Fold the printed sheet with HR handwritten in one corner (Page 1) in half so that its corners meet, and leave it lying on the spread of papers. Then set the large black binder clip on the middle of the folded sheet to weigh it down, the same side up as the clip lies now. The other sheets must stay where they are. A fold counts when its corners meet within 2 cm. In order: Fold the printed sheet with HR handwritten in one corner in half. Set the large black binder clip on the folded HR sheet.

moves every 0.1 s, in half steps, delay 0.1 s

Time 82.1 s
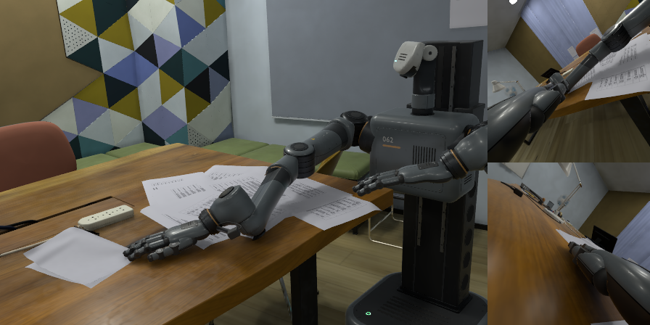C517 R450637489464593490410462481029t558603574i533642596m506653601r478645597e534599579 L580604490470595509593531479028t557397574i533358597m506347601r478356596e701564497

hold
hold
Rm500490509
R502518502
hold
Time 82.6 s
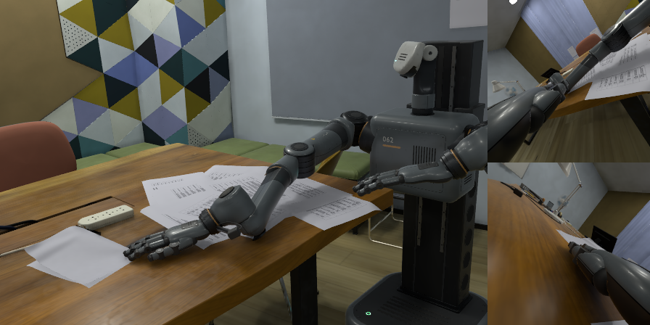C517 R451637489463592490410462481028t558603574i533642596m506653601r478644597e534599579 L580604490470595509593531479028t557397574i533358597m506347601r478356596e701564497

hold
Rm500491510
hold
hold
hold
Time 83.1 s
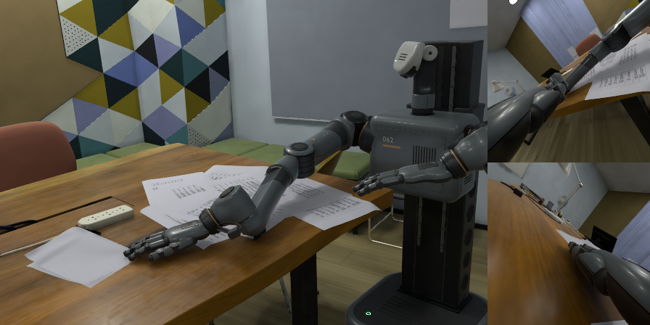C517 R451637489463592490410462481028t558603574i533642596m506653601r478644597e534599579 L580604490470595509593531479028t557397574i533358597m506347601r478356596e701564497

hold
hold
hold
hold
Rm500491509
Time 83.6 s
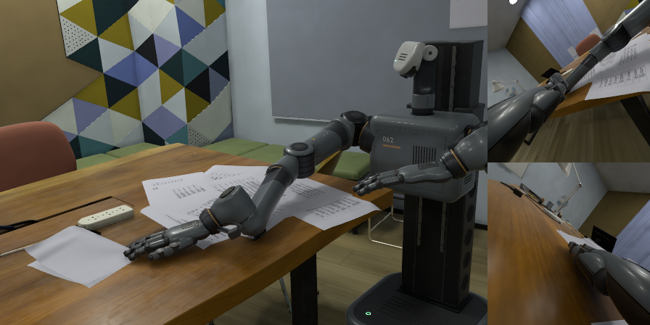C517 R451637489463592490410462481028t558603574i533642596m506653602r478644597e534599579 L580604490470595509593531479028t557397574i533358597m506347601r478356596e701564497

hold
R504518499
R512516496501502492500r501495506
R519516495
R523514493501504490500
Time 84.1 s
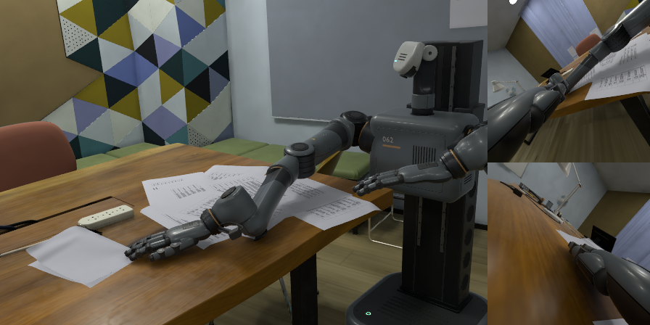C517 R451637488463592490409462481028t558603574i533642596m506653602r478644597e534599579 L580604490470595509593531479028t557397574i533358597m506347601r478356596e701564497

R521516493501506490500
R521516493 L498502498
R521516493499504492500
R519516493499506492500
R517516493
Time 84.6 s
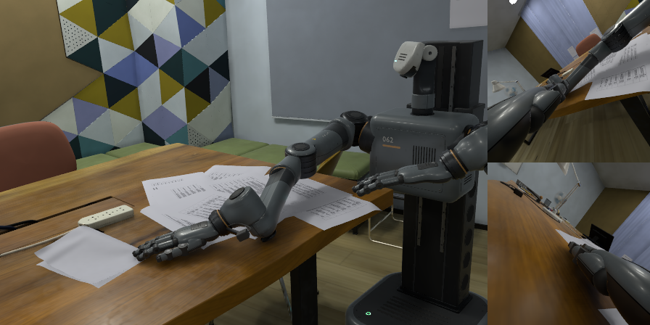C517 R457636487463593492408462486028t558603574i533642596m506653601r478644597e535599578 L580604490470595509593531479028t557397574i533358597m506347601r478356596e701564497

R512516496501502492500r501494506
hold
hold
Rm500491508
hold
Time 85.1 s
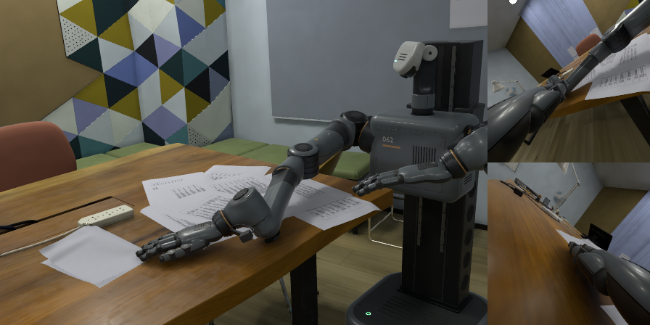C517 R458636486463593493408462487028t558603574i533642596m506653602r478644597e537599576 L580604490470595509593531479028t557397574i533358597m506347601r478356596e701564497

Rr501495505
Rr501495505
Rr501495505
Rr501495505
hold
Rm500492509
R504516499
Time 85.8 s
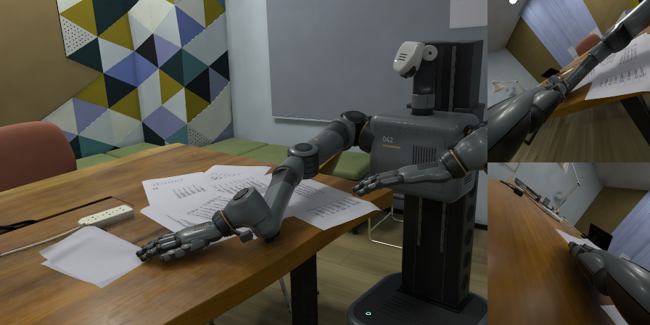C517 R458636486463593493408462487028t558603574i533642596m506652601r478644597e537599576 L580604490470595509593531479028t557397574i533358597m506347601r478356596e701564497

R510516497r501496505
R517516493499498492500r501496505
R527516488
R534516485
R544516481501504492500
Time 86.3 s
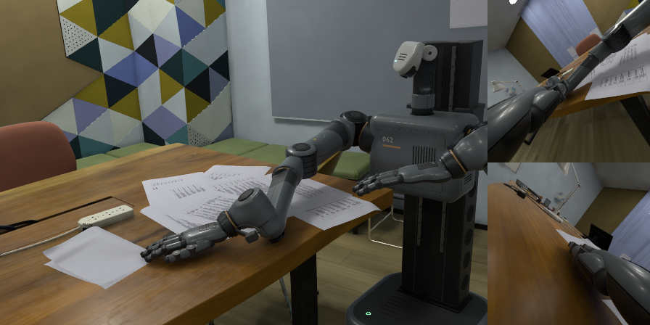C517 R462636484463593492408462487029t558603574i533642596m506653601r478645597e536599577 L580604490470595509593531479028t557397574i533358597m506347601r478356596e701564497

R552516482501510492500r501495506
R559516489501516492500
R557516504501520492500r501494506e507496493
R543516516501520492500m500490510
R530518522501518492500r501496504
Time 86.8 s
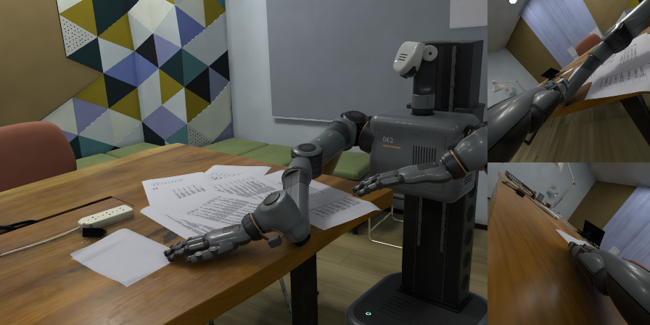C517 R476636483462592497408462498029t558603574i533642596m506653601r478644597e539599574 L580604490470595509593531479028t557397574i533358597m506347601r478356596e701564497

R519518519499512492500r501495505
R513512516499508490500
R506490511499506490500
R501468504499500490500r501495505
R492454503499486490500r501498502 L500500500
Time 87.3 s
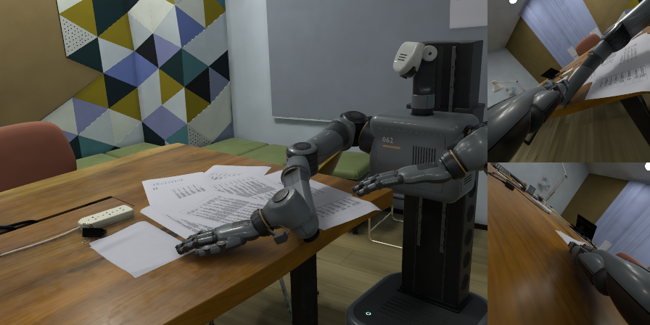C517 R479634487463593499407463505026t558603574i533642596m506648606r479640601e536598577 L580604490470595509593531479028t557397574i533358597m506347601r478356596e701564497

R487448508499472490500m500501500r500503497
R483456509497466492500m500507493r500505496
R481468507497466492500m500507493r500504496
R481484505499466494500m500505494
R479494505497464496500r500502498e467492547
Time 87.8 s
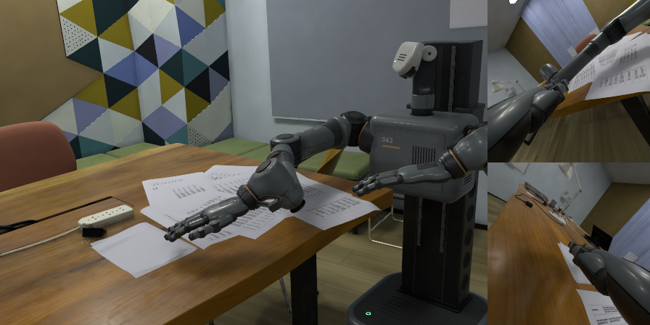C517 R476624488472595490407470480027t558603574i533642596m506651604r478644598e525593588 L580604490470595509593531479028t557397574i533358597m506347601r478356596e701564497

R475500506497464496500r500502497
R473500506497466496500
R470502502498466498500
R468500501498464498500
R466504501497464496500
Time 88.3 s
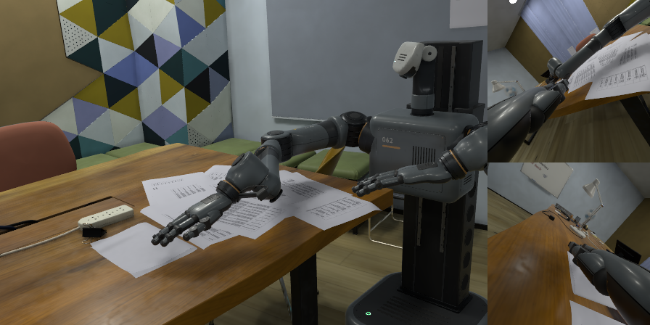C517 R469624488479596481418472450028t558603574i533642596m506653602r478642600e519593599 L580604490470595509593531479028t557397574i533358597m506347601r478356596e701564497

R464504501497466496500
R462506500498466498500
R461508498498466498500
R467506497498474498500
R477504497498482498500
